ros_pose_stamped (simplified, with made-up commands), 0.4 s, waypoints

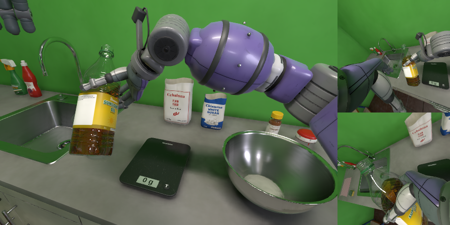R 596 -63 1163, 32 89 -33, 59 -46 -66, 72, tips 13 -1 125, 21 85 126, 4 86 126, -13 86 122. L 421 17 1313, 0 0 -100, -100 0 0, 96, tips 15 12 123, 21 -106 124, 4 -106 125, -13 -107 122. Camera 179 -41 1307, 79 -40 -45, -45 -89 0
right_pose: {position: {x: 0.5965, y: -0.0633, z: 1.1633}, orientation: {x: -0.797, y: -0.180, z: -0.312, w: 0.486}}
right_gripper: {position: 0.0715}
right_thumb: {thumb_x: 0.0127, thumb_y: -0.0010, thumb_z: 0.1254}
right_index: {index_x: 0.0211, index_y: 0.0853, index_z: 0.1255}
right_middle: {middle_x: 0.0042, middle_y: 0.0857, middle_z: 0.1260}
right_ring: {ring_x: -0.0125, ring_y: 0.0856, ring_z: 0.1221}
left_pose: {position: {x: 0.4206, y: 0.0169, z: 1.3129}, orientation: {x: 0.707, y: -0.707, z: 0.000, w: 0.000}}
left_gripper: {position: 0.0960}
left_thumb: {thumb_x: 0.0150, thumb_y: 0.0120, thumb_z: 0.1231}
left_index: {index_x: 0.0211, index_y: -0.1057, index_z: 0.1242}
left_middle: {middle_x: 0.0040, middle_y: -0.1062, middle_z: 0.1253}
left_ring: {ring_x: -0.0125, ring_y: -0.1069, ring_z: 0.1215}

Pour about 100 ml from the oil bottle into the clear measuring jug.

right_pose: {position: {x: 0.6061, y: 0.0217, z: 1.1433}, orientation: {x: -0.767, y: -0.119, z: -0.233, w: 0.586}}
right_gripper: {position: 0.0563}
right_thumb: {thumb_x: 0.0179, thumb_y: 0.0169, thumb_z: 0.1274}
right_index: {index_x: 0.0208, index_y: 0.0673, index_z: 0.1235}
right_middle: {middle_x: 0.0045, middle_y: 0.0743, middle_z: 0.1242}
right_ring: {ring_x: -0.0123, ring_y: 0.0790, ring_z: 0.1218}
left_pose: {position: {x: 0.4198, y: 0.0170, z: 1.3136}, orientation: {x: 0.707, y: -0.707, z: 0.000, w: 0.000}}
